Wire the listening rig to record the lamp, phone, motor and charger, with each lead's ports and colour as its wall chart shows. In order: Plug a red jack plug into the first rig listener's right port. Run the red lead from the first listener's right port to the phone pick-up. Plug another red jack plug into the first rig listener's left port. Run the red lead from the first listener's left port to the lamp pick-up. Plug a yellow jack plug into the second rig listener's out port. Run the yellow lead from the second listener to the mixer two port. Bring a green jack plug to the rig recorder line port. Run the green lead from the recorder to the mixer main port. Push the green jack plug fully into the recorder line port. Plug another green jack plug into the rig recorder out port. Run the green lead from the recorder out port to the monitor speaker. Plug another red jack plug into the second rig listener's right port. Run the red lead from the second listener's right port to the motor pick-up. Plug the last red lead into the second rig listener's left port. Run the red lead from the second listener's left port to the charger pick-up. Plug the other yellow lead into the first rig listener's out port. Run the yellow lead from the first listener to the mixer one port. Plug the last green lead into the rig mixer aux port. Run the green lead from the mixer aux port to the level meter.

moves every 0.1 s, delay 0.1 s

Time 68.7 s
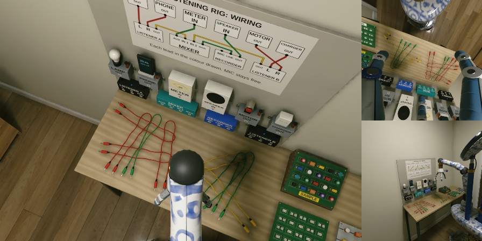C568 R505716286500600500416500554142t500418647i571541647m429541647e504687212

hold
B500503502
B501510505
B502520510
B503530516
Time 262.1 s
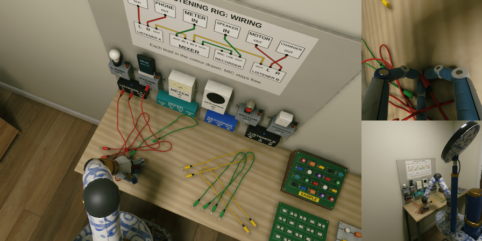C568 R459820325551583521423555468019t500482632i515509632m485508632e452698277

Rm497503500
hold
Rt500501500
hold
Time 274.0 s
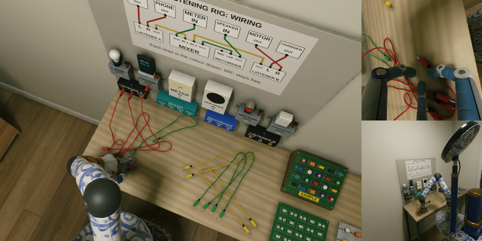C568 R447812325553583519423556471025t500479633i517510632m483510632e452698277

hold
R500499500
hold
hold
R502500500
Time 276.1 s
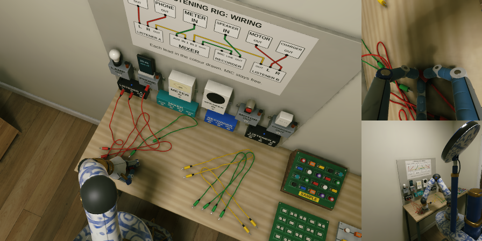C568 R454820325553583519423556470012t500485633i513505632m488506632e450699279

Rt500502498i494499497m505499497
hold
R501501500t500503498m505499497
R501496501i493499497m506499497
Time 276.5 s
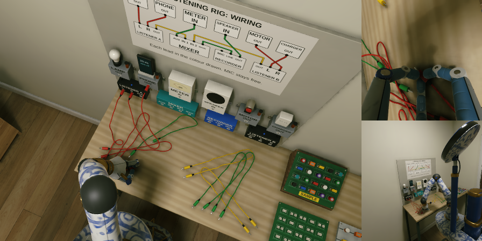C568 R454820325553583519423556470010t500487631i513505632m488505632e450699280

R501490501t500502499i493498496m507498496
R500484502i492498496m508498496
R499480505501498500500t500502500i491497495m509497495
R497476512501495499500i490497494m509497494
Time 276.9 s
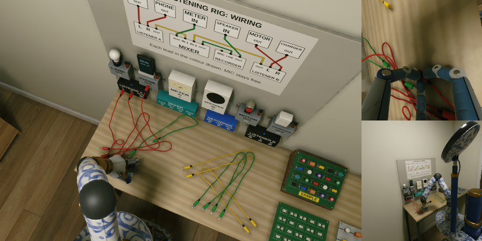C568 R454815325552583520423556470009t500488630i512504632m489505632e450697276

R495473520501493498500i489497493m510497493
R492470529502490498500t500502499i488497492m511497492
R491468536503487498500m512496492
R490468540503485497500t500503499i487496491m513496491
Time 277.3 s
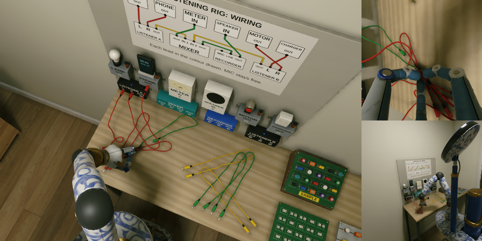C568 R452803336551581529428558462008t500489630i512504633m489505632e449694270

R489469542503484496500i486496490m513496490
R489470542504483496500i485495489m514495489
R490470542505482497500i484495488m515495488
R490469542505482497500t500503499i484495487m516495488
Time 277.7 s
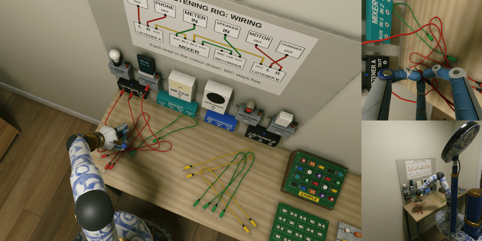C568 R447789355546577544443564448007t500490630i512504633m489505632e449694269

R490469542504482497500i483495487m516495487
R490469543504483497500
R491470544504484497500m517495487
R492472541504486497500t500502500
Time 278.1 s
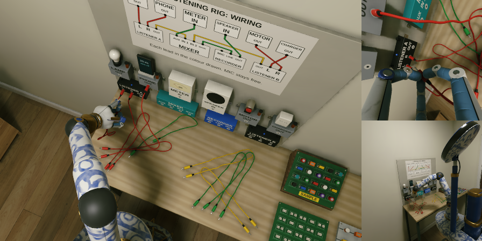C568 R442776375536573558460568439007t500490630i512504633m489505632e451694271

R495475538504489498500i483495486
R499479531503492499500
R502484526502495499500i482495486
R504489520501497500500
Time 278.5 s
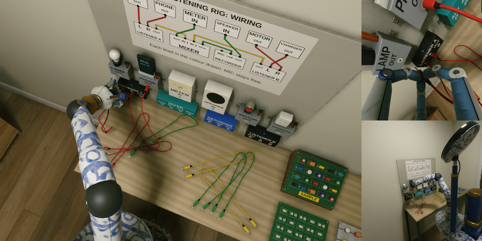C568 R441765390529570565472571436007t500490630i512504633m489505632e453698277

R504492515i482496486m518496486
R503495508501500500500
Rt500501501
hold
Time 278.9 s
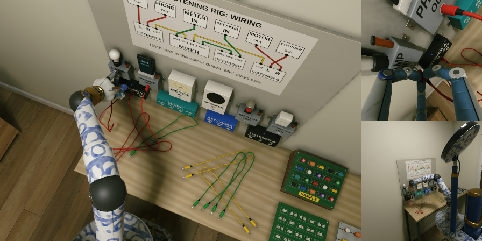C568 R442763396528570566473571436007t500491630i512504633m489505632e455700281

hold
hold
Rm517496486
Rt500500502
